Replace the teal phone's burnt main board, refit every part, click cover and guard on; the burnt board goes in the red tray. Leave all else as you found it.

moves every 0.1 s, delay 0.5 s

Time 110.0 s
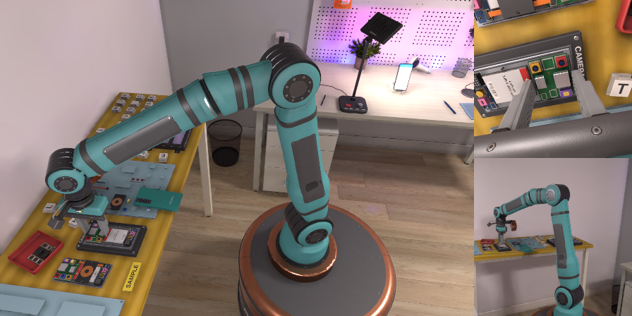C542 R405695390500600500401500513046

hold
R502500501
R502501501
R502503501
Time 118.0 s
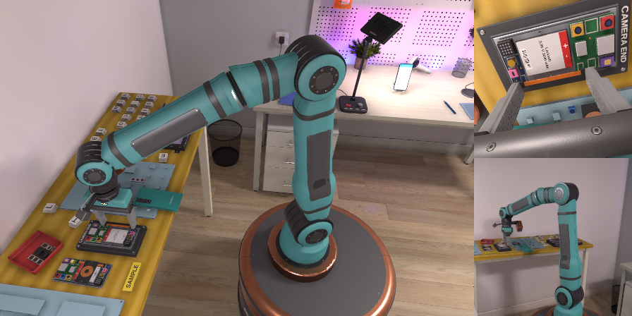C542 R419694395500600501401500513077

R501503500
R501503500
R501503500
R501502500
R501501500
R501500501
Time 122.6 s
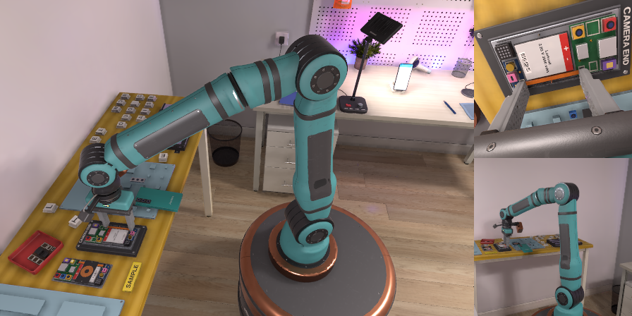C542 R419696395498600499401498514063

R501509501
R501502501
R501499501
R501497501
R501493500
R501489500500499500500
R501487501498493501500
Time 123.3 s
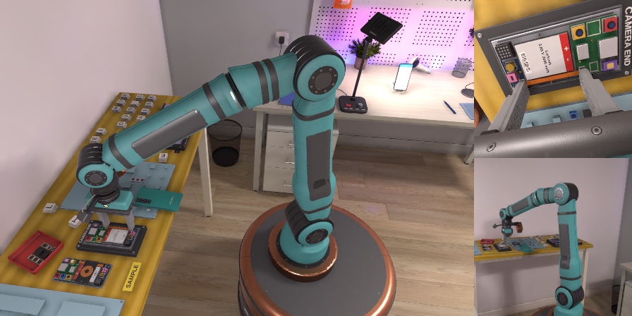C542 R419696395500600499401500514063

R501488503496486501500
R501490507495480501500
R501491510494477500460
R501492513493476500460
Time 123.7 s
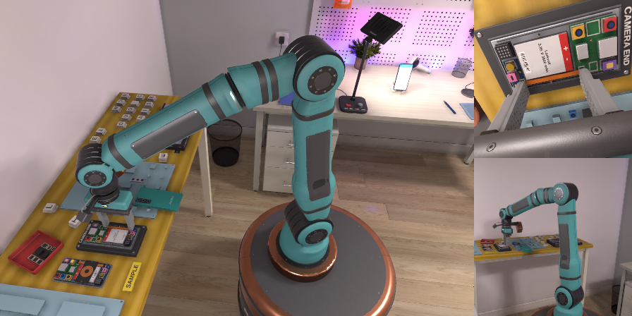C542 R419696395500600500401500514063

R500494515493476499460
R500495517493476499472
R501496517494476499500
R501496518494476498500
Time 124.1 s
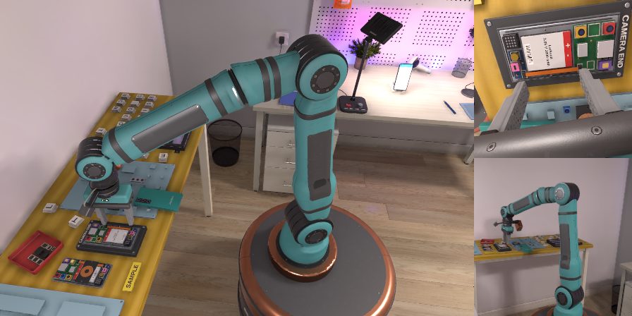C542 R419692396500600496400500499063

R501497518494477498500
R501498519494477497500
R501499518494477497500
R502498518494476496500
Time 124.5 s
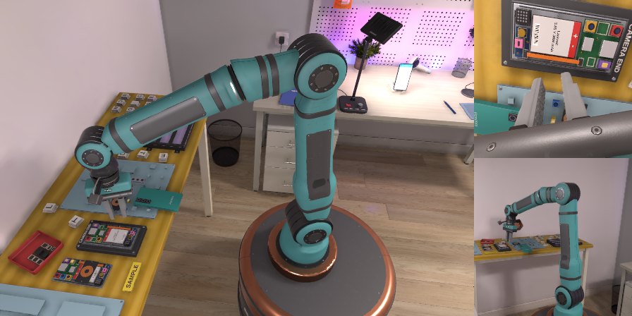C542 R418691400503599489404500473014

R502499518495476496500
R502499519495476496500
R502501519496477496500
R502502519496477495500
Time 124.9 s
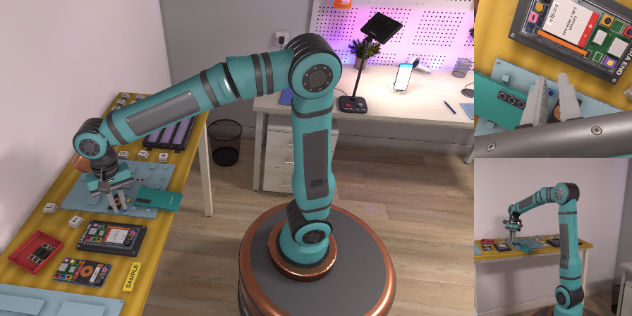C542 R418690406509598484414500449014

R502504518496477495500
R502506518496476494500
R502508516496476494500
R503509514497476494500
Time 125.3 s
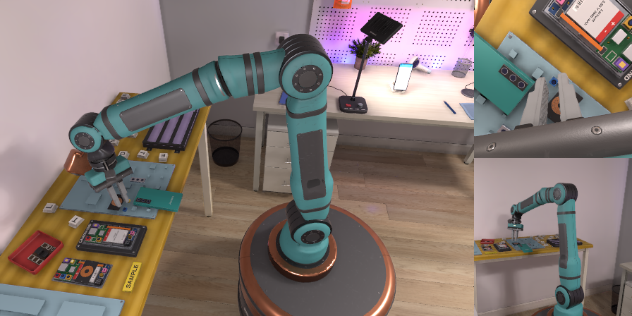C542 R418690411518597482430500428014

R503509511498476494500
R503508508498476494500
R503505505499478494500
R502503503499484495500
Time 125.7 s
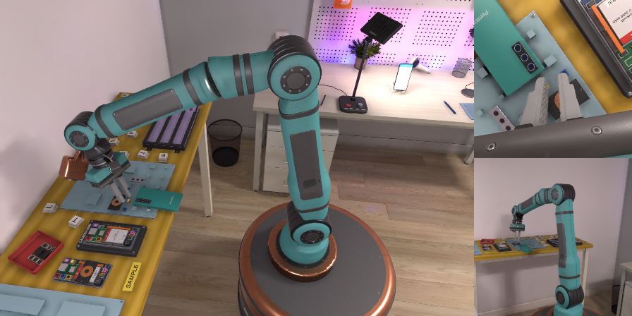C542 R419692417528595484451500413014

hold
hold
hold
hold
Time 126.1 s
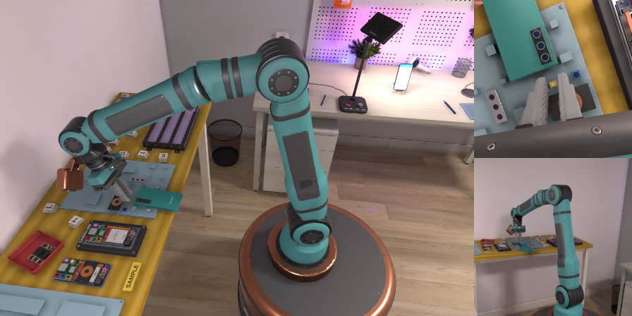C542 R419695420538592490476500403014

R501501500500499501500
R501503500
R502505500
R502506501
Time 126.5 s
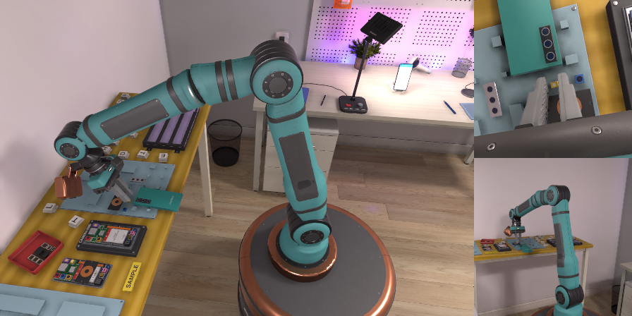C542 R419696421542590494486500401014

R501505501
R501504501
hold
hold
hold
